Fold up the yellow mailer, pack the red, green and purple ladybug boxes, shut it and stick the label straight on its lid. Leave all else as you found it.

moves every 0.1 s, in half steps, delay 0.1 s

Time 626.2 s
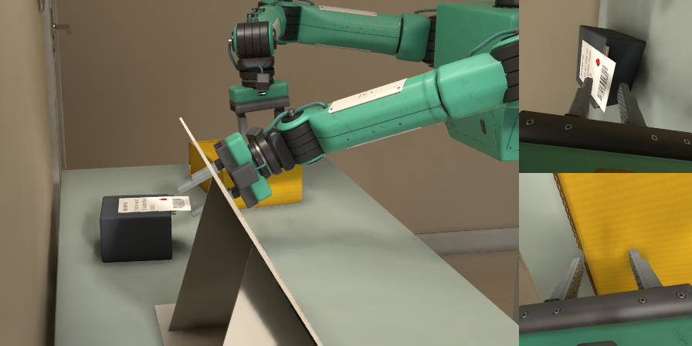C515 R505602674508600503405508470062e513545765 L471602587413547489547588506034e598542555

R503490502501500496470 L497494500499500502466
R502470501502502497500e502484494 L496492499
R497466500503518500500e503476492 L497490500
R491474498503536500500 L502486501
R481482498504552501500 L499492502
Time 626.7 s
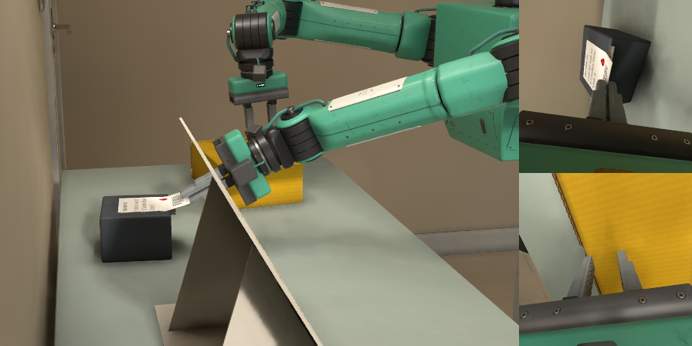C515 R503596673510599503401510488032e514542764 L470599587412546488545589506001e598542556

R474480495506564502500 L503488502
R472476494506570502500 L503468502
R472474497505570504500e504480485 L507444508
R472476497506570505500e504478481 L520434530
R469476494508570503500e505480476 L531436558500498500500
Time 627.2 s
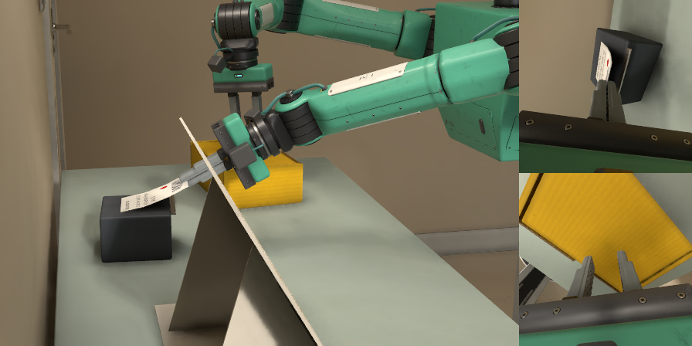C515 R495590671509600503414506551032e515537761 L473588590412546488546589506000e600536556

R462480491506570502500e504486471 L539452584501496498500
R454482491505570504500e506490469 L545470606501496498500e478474519
R447482488505570504500e506492459 L550480617500496500500e466480525
R438482486506566502500e506496449 L551484618499496502500e459480532
R435492484505550504500e507506440 L550486617500494500500e448478539
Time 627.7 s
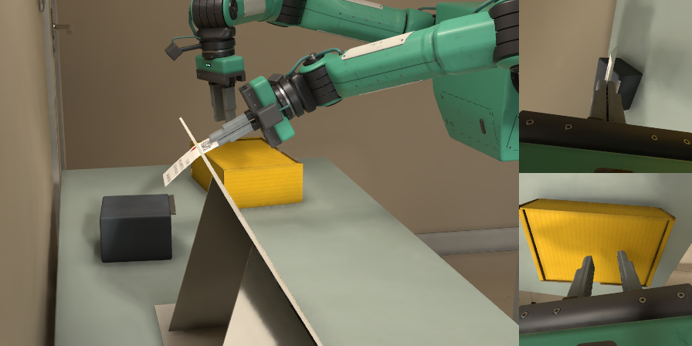C515 R480586667509600503461501592032e516533752 L486581619413547485546588508000e595528561

R439500484503532502500e507512440 L546486619500494500500e438478549
R464502491502514501500 L542488621500494500500e430474563
R488500499 L539488622500494500500
R500498503499500502500 L535488624500492500500
L531490626500492500500e419480599
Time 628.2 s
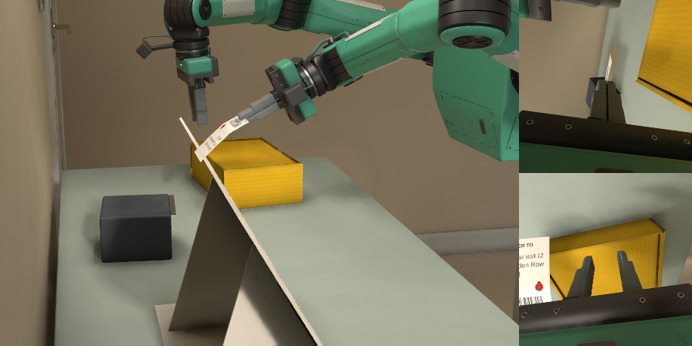C515 R473586665509600503470499596032e517534744 L496579651414547479545588511000e577522578

L527496625500492500500e421484609
L523502620500492500500e426494612
L519516599500492500500e438508596
L515524571e455516574
L510518537
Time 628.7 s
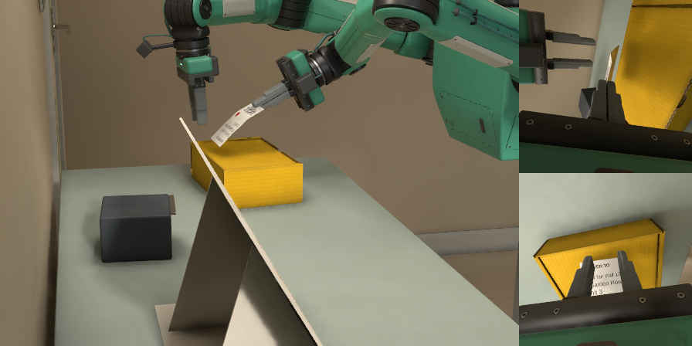C515 R473586666509600503470500595032e517534744 L501582676416547474545588513000e560521604

L504504511500500500500
hold
hold
hold
hold
